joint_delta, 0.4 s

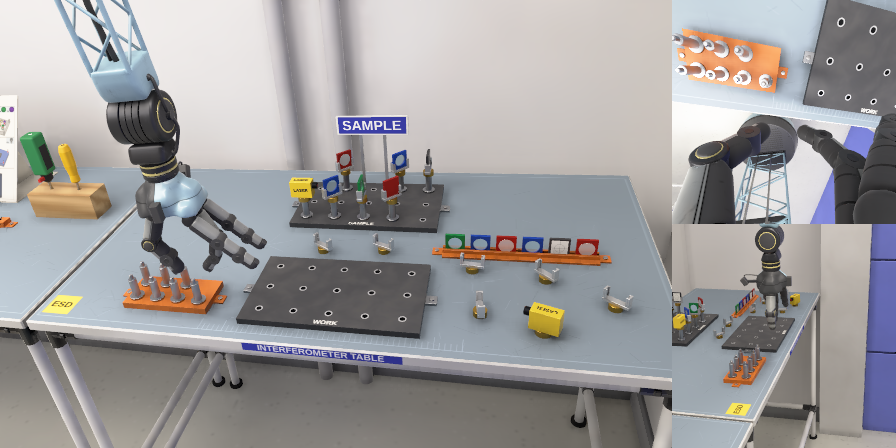R joints 12 62 -4 110 -2 8 86, 609 -162 149, -1 -6 -100, -12 -99 6, 36, tips 0 -31 176, 30 123 159, 0 28 178, -30 123 159. Torso joints 921. Base. Camera -279 -472 737, 85 4 -52, -1 -100 -10

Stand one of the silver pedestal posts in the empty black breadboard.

R448522512458429511452499t500499500i500502498m500500501r500502498 B500500500
